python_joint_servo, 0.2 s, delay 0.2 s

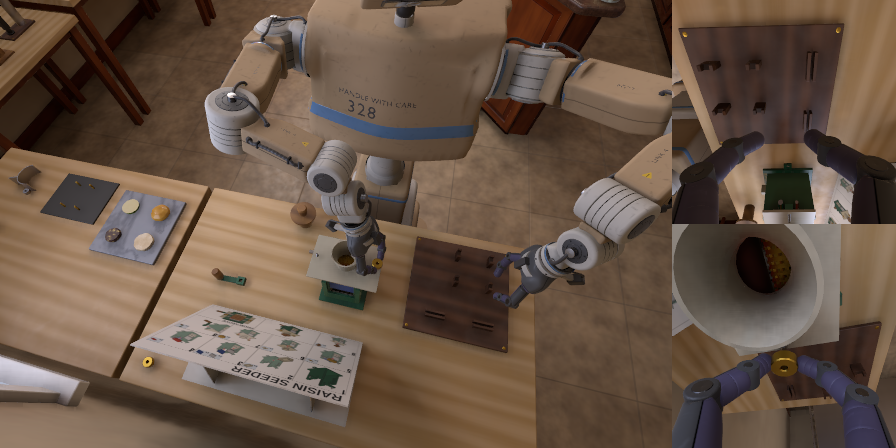R joints 101 1 -99 86 -62 6 14, 398 39 157, 9 33 -94, -96 27 0, 19, tips 0 -18 146, 0 18 146. L joints 120 48 -123 103 -65 25 -35, 395 310 176, 0 -23 -97, 100 1 -1, 35, tips 0 26 146, 0 -26 147. Torso joints 576. Base. Camera 707 53 913, -45 -15 -88, -24 97 -4
right.servo_j([1.760, 0.010, -1.728, 1.505, -1.084, 0.112, 0.244])
right.gripper.move(0.019)
right.move_thumb(0.000, -0.018, 0.146)
right.move_index(0.000, 0.018, 0.146)
left.servo_j([2.101, 0.843, -2.153, 1.790, -1.130, 0.433, -0.607])
left.gripper.move(0.035)
left.move_thumb(0.000, 0.026, 0.146)
left.move_index(0.000, -0.026, 0.147)
torso.move(0.576)
base.move(0.000, 0.000, 0.000)

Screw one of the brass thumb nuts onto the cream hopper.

right.servo_j([1.732, 0.010, -1.744, 1.501, -1.067, 0.088, 0.232])
right.gripper.move(0.005)
right.move_thumb(0.000, -0.002, 0.139)
right.move_index(0.000, -0.006, 0.135)
left.gripper.move(0.036)
left.move_thumb(0.000, 0.027, 0.146)
